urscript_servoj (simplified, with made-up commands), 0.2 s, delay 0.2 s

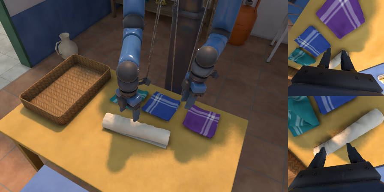R joints -27 25 72 0 -97 41, 532 12 109, 0 0 -100, 24 97 0, 67. L joints 3 -12 123 7 -102 -50, 388 204 143, 16 -11 -98, 76 65 5, 34. Torso joints 763. Base. Camera 1008 327 810, -61 -32 -72, -48 88 2
right: servoj([-0.4691, 0.4349, 1.2502, -0.0046, -1.6867, 0.7070])
right: rq_move(74)
left: servoj([0.0481, -0.2064, 2.1385, 0.1191, -1.7736, -0.8772])
left: rq_move(163)
set_torso([0.763])
set_base([0.000, 0.000, 0.0000])

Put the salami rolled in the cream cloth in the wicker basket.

right: servoj([-0.4814, 0.4514, 1.2163, -0.0022, -1.6639, 1.0187])
right: rq_move(58)
left: servoj([0.0637, -0.2607, 2.1826, 0.0903, -1.7415, -0.7884])
left: rq_move(153)
set_base([0.000, 0.000, 0.0001])
